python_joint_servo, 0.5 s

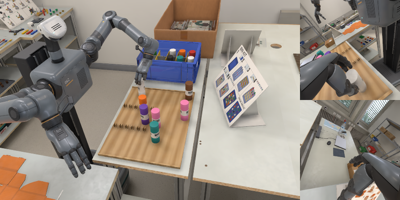R joints 77 119 -58 96 -85 78 -150, 481 -479 1229, -1 1 -100, 87 -49 -1, 96, tips 17 -13 122, 29 106 123, 6 107 125, -18 107 121. L joints 70 110 -68 127 144 -69 -62, 378 269 1027, -17 -1 -98, -3 100 0, 53, tips 16 -12 124, 27 -82 125, 6 -82 125, -13 -40 67. Torso joints 653. Camera 957 -864 1895, -33 70 -63, 93 36 -8
right.servo_j([1.351, 2.078, -1.014, 1.683, -1.490, 1.355, -2.611])
right.gripper.move(0.096)
right.move_thumb(0.017, -0.013, 0.122)
right.move_index(0.029, 0.106, 0.123)
right.move_middle(0.006, 0.107, 0.125)
right.move_ring(-0.018, 0.107, 0.121)
left.servo_j([1.215, 1.922, -1.193, 2.223, 2.508, -1.202, -1.075])
left.gripper.move(0.053)
left.move_thumb(0.016, -0.012, 0.124)
left.move_index(0.027, -0.082, 0.125)
left.move_middle(0.006, -0.082, 0.125)
left.move_ring(-0.013, -0.040, 0.067)
torso.move(0.653)

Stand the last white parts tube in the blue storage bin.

right.servo_j([1.350, 2.077, -1.014, 1.682, -1.491, 1.355, -2.610])
left.servo_j([1.201, 1.917, -1.201, 2.230, 2.495, -1.182, -1.084])
left.gripper.move(0.047)
left.move_thumb(0.016, -0.017, 0.124)
left.move_index(0.027, -0.077, 0.125)
left.move_middle(0.006, -0.077, 0.125)
